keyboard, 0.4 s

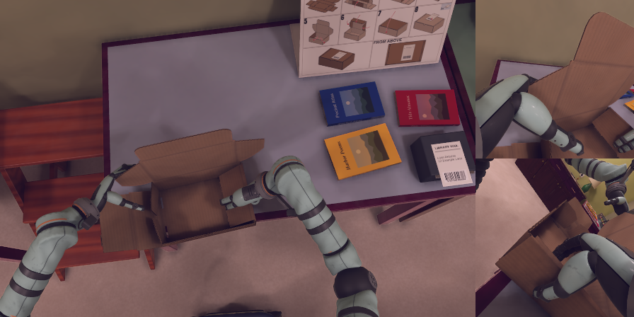R -24 1039 215, -14 99 4, -97 -13 -23, 56, tips 13 6 105, 17 73 105, 4 76 105. L -261 920 229, 86 50 10, 13 -4 -99, 81, tips 13 10 103, 18 -89 104, 3 -89 105. Base. Camera 1084, -3 95 31, 100 3 0

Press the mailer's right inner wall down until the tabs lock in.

R> d5 f8 w1 i1 x11 thumb 0 3 -1 index 0 -3 0 middle 0 -4 0
